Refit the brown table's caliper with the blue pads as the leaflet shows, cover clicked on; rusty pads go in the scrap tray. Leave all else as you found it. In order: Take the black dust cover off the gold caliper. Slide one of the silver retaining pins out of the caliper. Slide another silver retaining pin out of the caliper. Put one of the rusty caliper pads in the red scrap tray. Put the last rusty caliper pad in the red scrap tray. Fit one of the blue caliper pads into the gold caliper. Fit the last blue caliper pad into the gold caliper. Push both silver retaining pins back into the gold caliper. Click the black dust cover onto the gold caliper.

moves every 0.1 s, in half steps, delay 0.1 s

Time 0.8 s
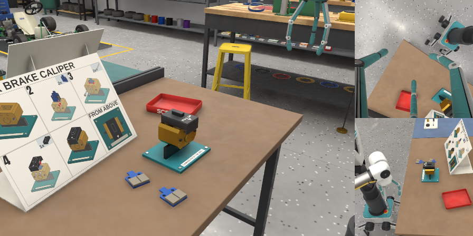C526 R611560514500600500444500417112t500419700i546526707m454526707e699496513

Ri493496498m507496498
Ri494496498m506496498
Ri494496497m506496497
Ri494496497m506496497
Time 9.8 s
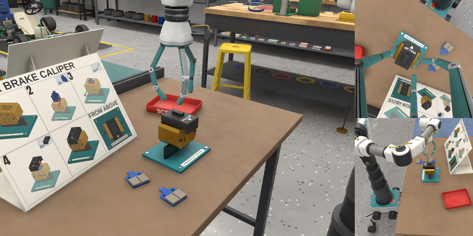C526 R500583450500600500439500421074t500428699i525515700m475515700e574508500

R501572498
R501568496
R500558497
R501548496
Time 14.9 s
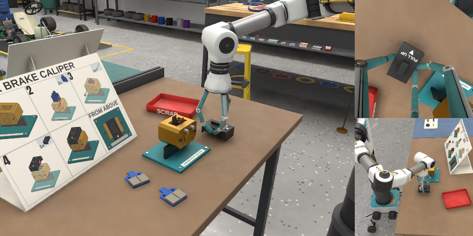C526 R534625480500600500439500421039t500444700i507508695m493508695e612524511

hold
hold
Rt500485500i510506500m490506500
Rt500488501i510506498m490506498
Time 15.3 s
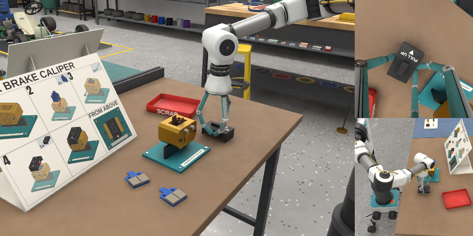C526 R534625480500600500439500421039t500444700i507508695m493508695e612524511

Rt500478498
Rt500479497i506503501m494503501
Rt500483498i501498504m499498504
Rt500489499i498496503m503495503
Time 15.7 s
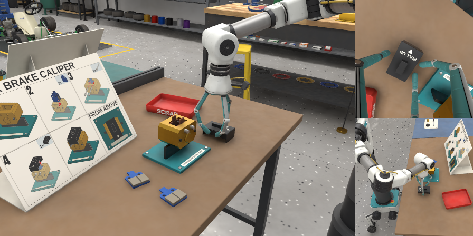C526 R534625480500600500439500421068t500421699i517513694m483513694e612524511

Rt500491499i497496503m503496503
Rt500490499m502498502
Rt500491499i500499502
Rt500491498
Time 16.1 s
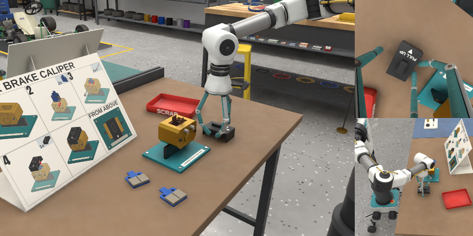C526 R534625480500600500439500421074t500406697i515510698m485510698e612524511

Rt500490498
Rt500490497
Rt500491497
Rt500493497
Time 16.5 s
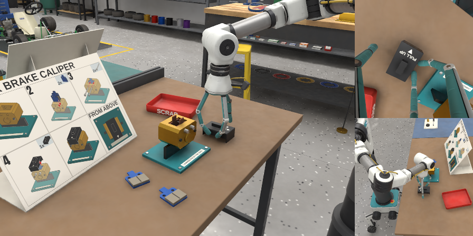C526 R534625480500600500439500421083t500393695i516509699m485509699e612524511

R498488496
R496470492
R493442490
R495414489503498500500
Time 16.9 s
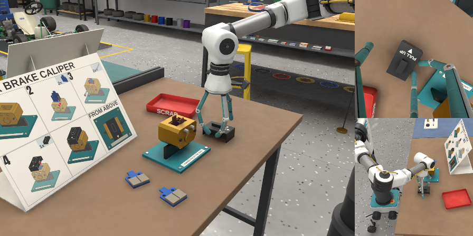C526 R534624480500600500439500421087t500386692i516509699m485509699e612524511

R496384492506500495500
R498356493510500493500e489438502
R493352485514488491500e471436499
R486368472515466489500e452440494
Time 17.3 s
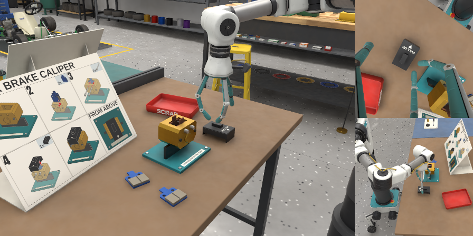C526 R533608479501600502439503421087t500386692i516509699m485509699e612518511

R479404455518440489500e439454492
R471442444517418490500e431464489
R467470434518404493500
R466486431518396496500
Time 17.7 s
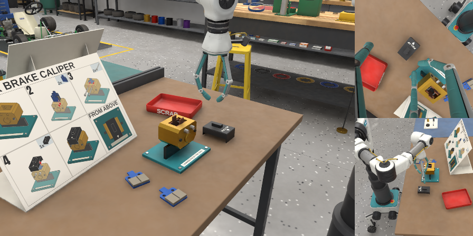C526 R530590474504599513462513408087t500386692i516509699m485509699e603509510

R468490429518394499500
R468490429516394502500
R469490428516394505500e465482490
R470492429515394506500
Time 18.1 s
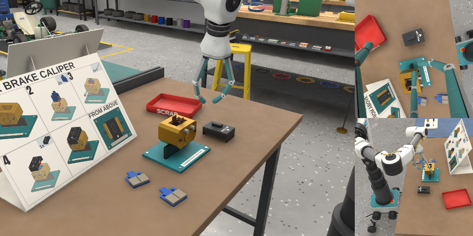C526 R524588464495597522519523404087t500386692i516509699m485509699e592506507

R470510436514402508500
R467538451511414508500
R469562472507436508500
R474572488502462504500
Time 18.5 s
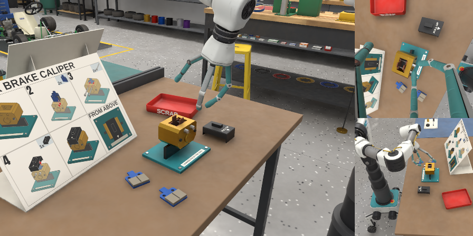C526 R518590454479595523565531430087t500386692i516509699m485509699e587505506

R481558499500482503500
R490534500
hold
hold
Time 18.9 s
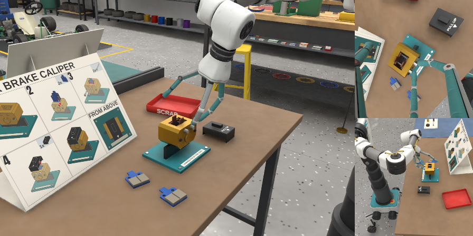C526 R514600453474594520575533443087t500386692i516509699m485509699e587511506

hold
hold
R500510500e503498500
R497520500e502504501
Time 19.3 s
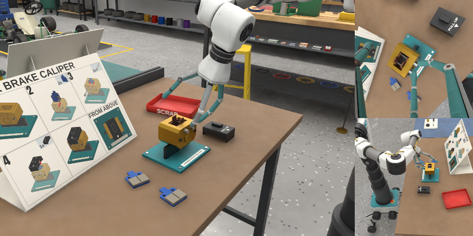C526 R514600453473594520575533443087t500386692i516509699m485509699e587511506

R495528504501502498500
R495528504
R496520502
hold
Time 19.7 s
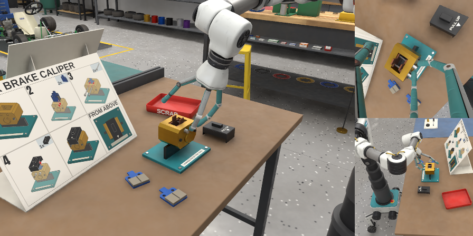C526 R513605454474594520575533442087t500386692i516509699m485509699e586512506

hold
hold
hold
Ri494496500m506496500
hold
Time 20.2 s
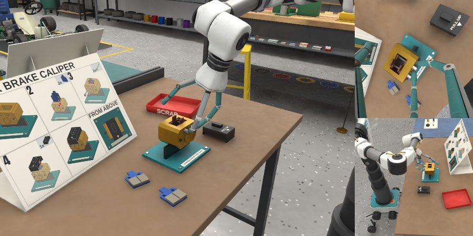C526 R513606454474594520575533442087t500386692i516509699m485509699e585513505

hold
R501498498m505497500
Ri497499500m507496500
Ri496498499m509495499
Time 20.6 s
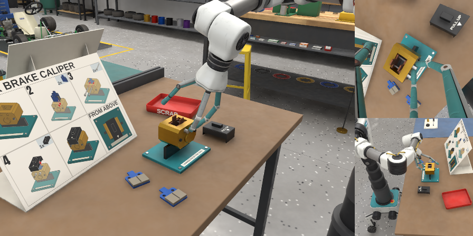C526 R513606454474594520575533442080t500386692i511506700m488507700e585513505

Ri494498499m511494497
Ri494498498m512494495
Ri493498498m512495494
Ri492499497m511497494
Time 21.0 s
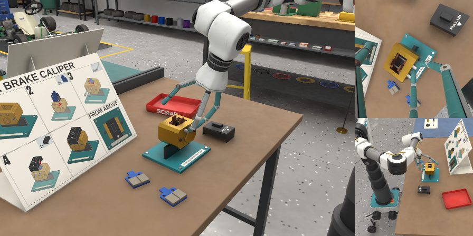C526 R513606454474594520575533442079t500386692i510505700m489505701e586513505

hold
hold
hold
R509498492
R515500483
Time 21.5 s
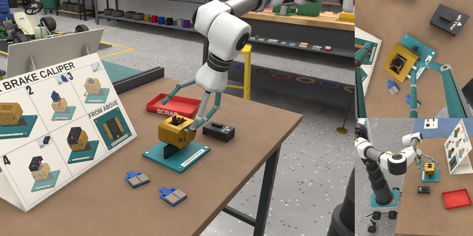C526 R513606454474594520575533442079t500386692i510506700m489505699e586513506

R525500476
R532498469
R535498469
R536498467
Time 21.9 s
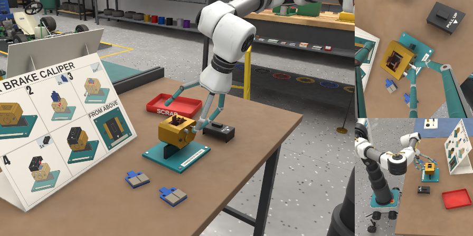C526 R516606451474594520575533442078t500386692i510505699m490504699e585513505

R534498470
R532498474
R523498479
hold
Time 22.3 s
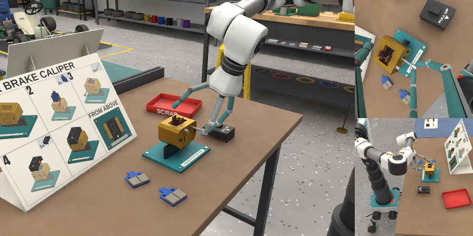C526 R522606447474594520575533442078t500386692i511505700m490504698e585514505

hold
hold
hold
hold
Ri505503500m493504500
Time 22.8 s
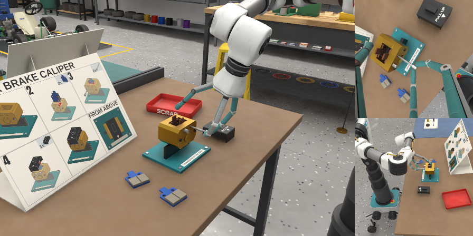C526 R523606446474594520575533442078t500386692i511505700m490504698e585515505

Ri508505500m489507500
Ri511506500m489506499
Ri505503500m494503500
Ri499500500m502500501
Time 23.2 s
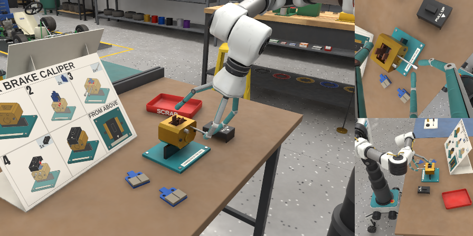C526 R523606446474594520575533442093t500386692i520510700m480510698e585515505

Ri495498500m505499502
hold
hold
hold
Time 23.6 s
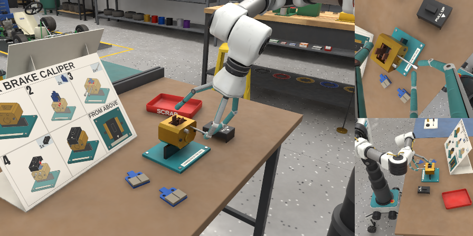C526 R523606446474594520575533442088t500386692i516509700m483509700e585515505

hold
R497482498
R488468499e504480501
R462462502e492476497
R435468504e477480491
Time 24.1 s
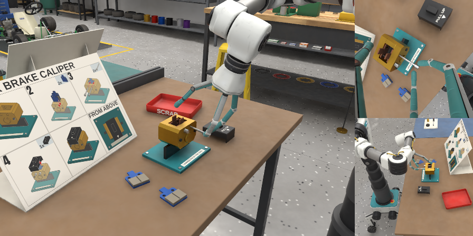C526 R522603446474594520575533442087t500386692i515509700m484509700e585514505

R424488506e469492488
R428506507
R451522506
R472528504
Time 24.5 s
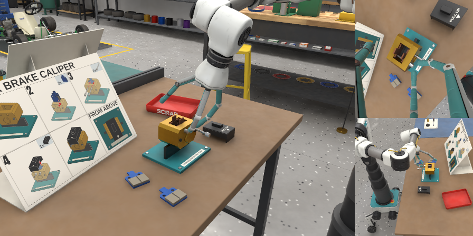C526 R511602447474594520575533442087t500386692i515509700m484509700e579511503

R486522502
hold
hold
hold
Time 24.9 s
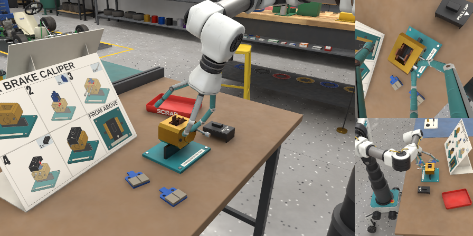C526 R508605448474594520575533442087t500386692i515509700m484509700e578514502

hold
Ri494497500m506496500
hold
hold
Rm503499500
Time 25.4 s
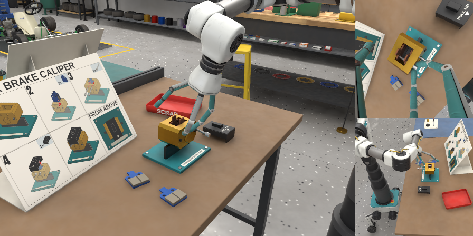C526 R508605448474594520575533442081t500386692i511506700m488506700e578514502

Ri496498499m505498499
Ri494497499m507498498
Ri493497498m509497497
Ri491497498m510497497
Ri491497497m511497496
Ri490497496m512497495
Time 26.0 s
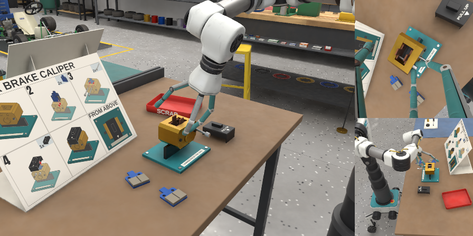C526 R508605448474594520575533442079t500386692i511505700m489505700e578514502

hold
hold
R509500492
R516500485
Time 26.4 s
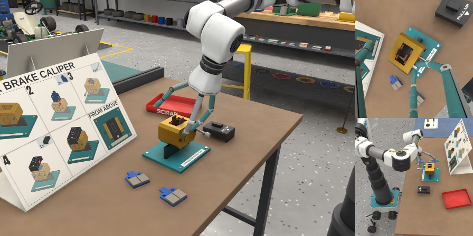C526 R508605448474594520575533442079t500386692i510505700m490505699e578514502

R527500477
R533500472
R536498467
R536498467
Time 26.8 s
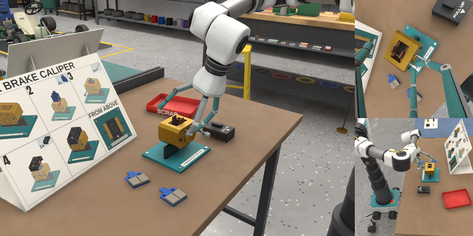C526 R512606445474594520575533442078t500386692i511504699m490504699e578514502

R534498470
R530498472e500496503
R521498481
hold
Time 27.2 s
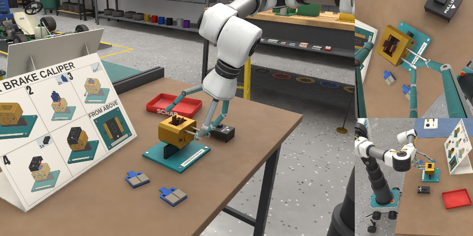C526 R517606441474594520574533442078t500386692i511504699m490504699e577515502

R505498494500500500500
hold
hold
hold
Ri510506500m488507500
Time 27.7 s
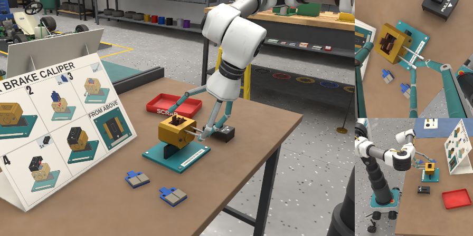C526 R519606440474594520574533442078t500386692i511504699m490504699e576514501

Ri511507499m490506498
Ri511506499
Ri508504500m495502500
Ri504501502m500500501
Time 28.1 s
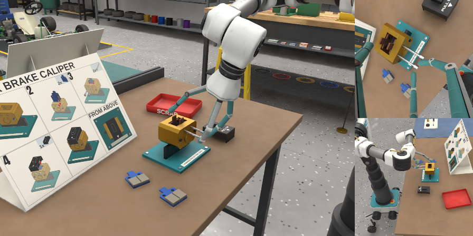C526 R519606440474594520575533442092t500386692i519510698m481510697e576514501

Ri501497504m502499502
Ri494492503
Ri494490502
Ri491488499
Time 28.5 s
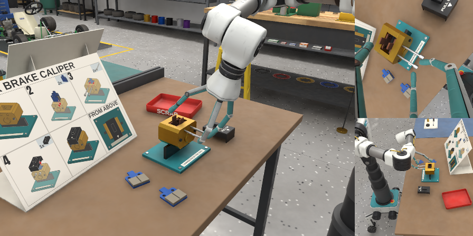C526 R519606440474594520574533442091t500386692i519511701m482509699e576514501

Ri495493497
Ri501503498
Ri505508499
Ri506509500
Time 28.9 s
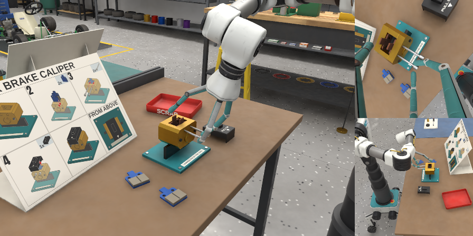C526 R519606440474594520574533442084t500386692i511500699m482509699e576514501

hold
R501488498t500523508i500502500m502500501
R501472498t500529508
R498448506496500495500
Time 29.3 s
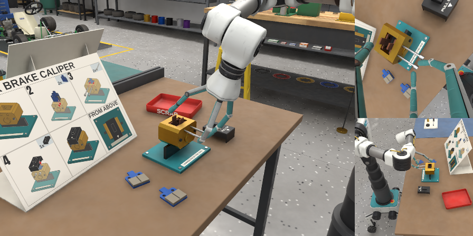C526 R519606440474594520575533442086t500391694i517509699m482509699e576514501

R494426518491500488500t500514501
R480420537486500482500t500512500
R457428558479500475500t500511500
R435454571477500471500t500511500
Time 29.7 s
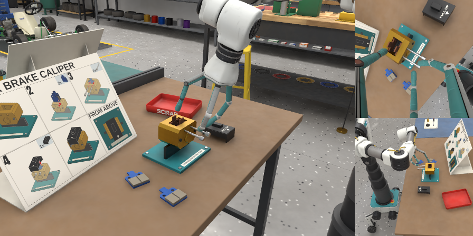C526 R518596442478596517576527441065t500421700i516509699m484509700e580509503

R417482576477500471500t500511500
R416504570481498476500t500511500e479514492
R427512556484500481500t500511500
R448510537488500489500t500511500
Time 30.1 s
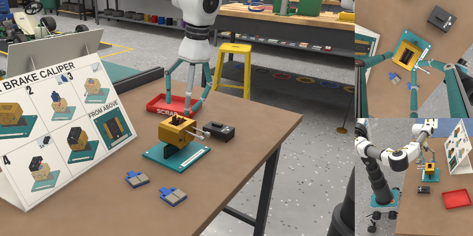C526 R508592453495600505579507439055t500435700i516509699m484509700e581509504

R473506520t500511500
Rt500512500
R497498500t500512500
Rt500512500
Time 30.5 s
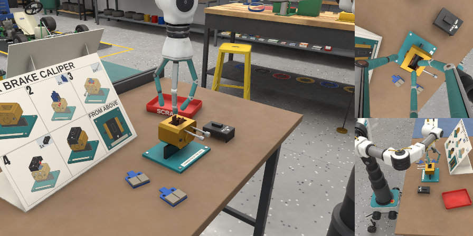C526 R501593458500600499579500439045t500449700i516509699m484509700e578511502

Rt500512500
Rt500512500
Rt500513500
Rt500513500
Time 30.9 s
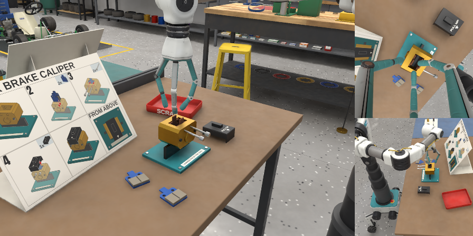C526 R501593458500600499579500439035t500465700i516509699m484509700e578511502

Rt500512500
Rt500509497i488493496m512493495
Rt500502500i501500500m500500499
R500512497t500501501i502501501m498501501
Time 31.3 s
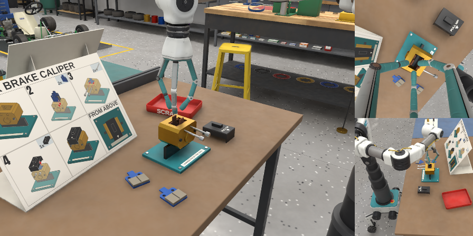C526 R501593458500600500579500439021t500481699i514508699m486508699e578511502

R500528497501500498500t500500501
R500544497t500501500m497502501
R500548497
R500536497
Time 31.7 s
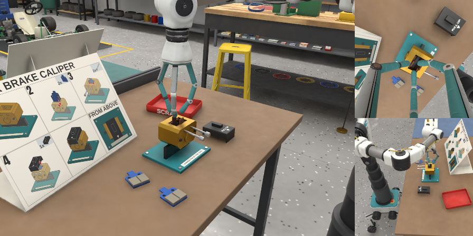C526 R501597458500600500579500439023t500482699i515509700m484509700e577513502

R500520497502500501500
R500506497
hold
hold
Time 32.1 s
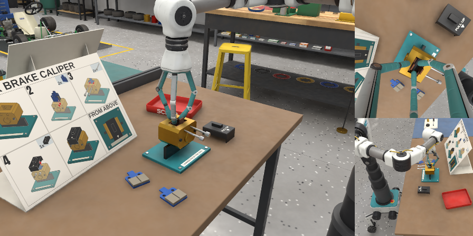C526 R501602458500600500579500439023t500482699i515509700m484509699e577515502

R500498497t500500501i498499500m501499500
R500494497t500504501i495497500m504498500
Rt500504500
Rt500506500i495497500m504498500
Rt500506500i495497500m504497500
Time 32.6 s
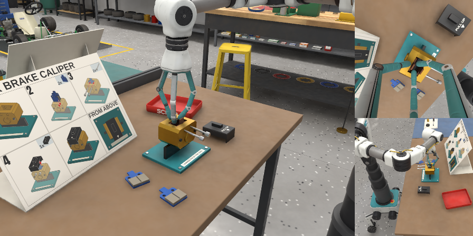C526 R501601458500600501579501439016t500486700i512506700m487508699e577515502

Rt500505500i495497500m504497500
R502496497t500501500i495497500m504497500
Ri495497499m504498500
Ri495497499m505498500
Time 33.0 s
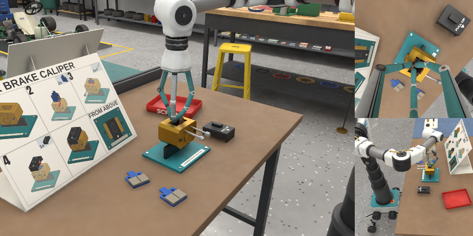C526 R501601458500600500579500439006t500489700i507504700m491505700e577515502

Rm505498500
Rt500502499i499499499m501499499
Rt500509497i491495496m508495496
Rt500515494i484490492m515491492
R500494497t500519493i478487489m521488490
R500474497
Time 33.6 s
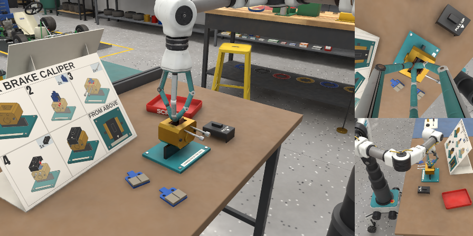C526 R501601458500600500579500439000t500490699i504503699m495503699e577515502

R501452496
R501426496
R501412498
R503408510502498501500
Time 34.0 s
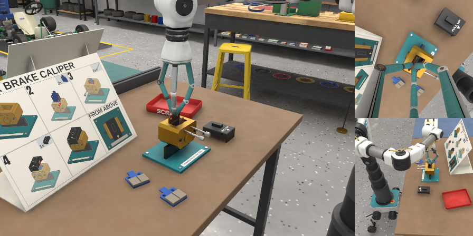C526 R501595458500600500579501439000t500491699i503503699m496503699e577512502

R504414528505496504500
R509446566511494513500
R513482604515492521500e582486530
R517512636520488527500
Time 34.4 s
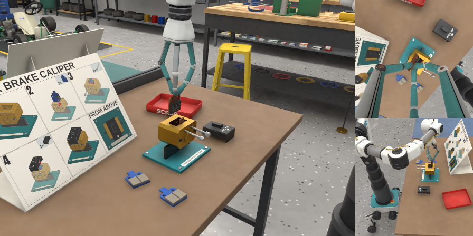C526 R501582465496600504580505441000t500491699i503503699m495503699e581506503

R519526653522486531500
R519530660524486532500
R518532662522486534500
R519532663522486534500
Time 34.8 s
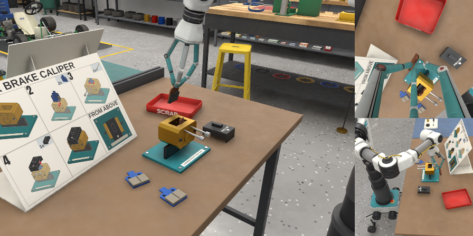C526 R502586486481597512582523447000t500491699i503503699m495503699e599507509

R519534663521486535500e625530510
R519534663521486535500
R518536665521488535500
R519542660521488535500
